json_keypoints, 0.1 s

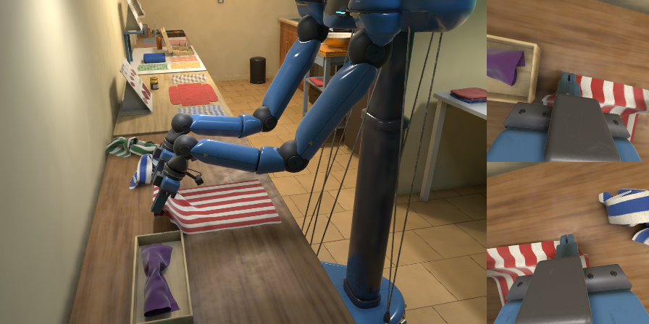R 688 -97 883, 49 0 -87, 0 -100 0, 2. L 688 112 881, 48 -1 -88, 0 -100 1, 3. Base. Camera 625 1233 1540, -17 -89 -42, -98 20 -2
{"right": {"points": [629.1, -97.1, 987.4, 687.9, -85.7, 882.9, 688.0, -107.9, 882.8]}, "left": {"points": [630.0, 113.0, 986.7, 687.7, 100.8, 881.6, 687.7, 123.4, 881.4]}, "base": [0.0, 0.0, 0.000]}

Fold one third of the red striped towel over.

{"right": {"points": [604.3, -98.1, 998.6, 668.4, -88.3, 897.1, 668.4, -108.3, 897.2]}, "left": {"points": [604.3, 113.8, 997.6, 667.7, 101.6, 895.8, 667.7, 125.7, 895.7]}, "base": [0.1, 0.0, 0.000]}
